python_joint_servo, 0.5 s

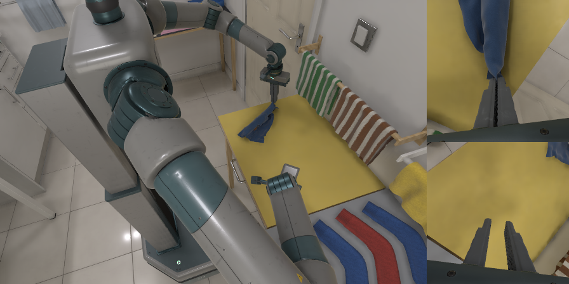R joints 50 67 -96 130 24 -39 -49, 448 -236 859, 41 40 -82, 58 58 57, 24. L joints 66 38 -93 90 66 -70 -86, 630 228 826, 9 0 -100, -60 80 -6, 2. Torso joints 827. Base. Camera 132 -585 1641, 12 63 -77, 95 -30 -9
right.servo_j([0.875, 1.173, -1.681, 2.260, 0.422, -0.686, -0.850])
right.gripper.move(0.024)
left.servo_j([1.155, 0.657, -1.624, 1.572, 1.143, -1.217, -1.494])
left.gripper.move(0.002)
torso.move(0.827)
base.move(0.000, 0.000, 0.000)

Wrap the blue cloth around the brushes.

right.servo_j([0.874, 1.172, -1.681, 2.259, 0.421, -0.685, -0.850])
left.servo_j([1.201, 0.615, -1.661, 1.791, 0.898, -1.256, -1.391])
left.gripper.move(0.000)
